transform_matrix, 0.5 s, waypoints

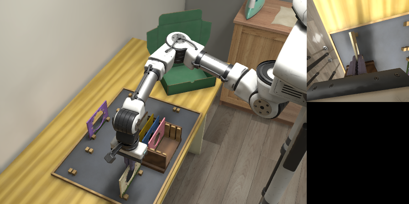R 571 336 127, 1 -1 -100, 100 10 1, 4. Base. Camera 167 854 1052, 37 -62 -69, -85 -52 0
matrix: -0.099 0.995 0.006 0.571 0.995 0.100 -0.005 0.336 -0.006 0.005 -1.000 0.127; gripper: 0.004
base: 0.000 0.000 0.000

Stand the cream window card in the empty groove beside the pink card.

matrix: -0.105 0.994 -0.003 0.567 0.994 0.105 0.003 0.322 0.003 -0.003 -1.000 0.237; gripper: 0.000
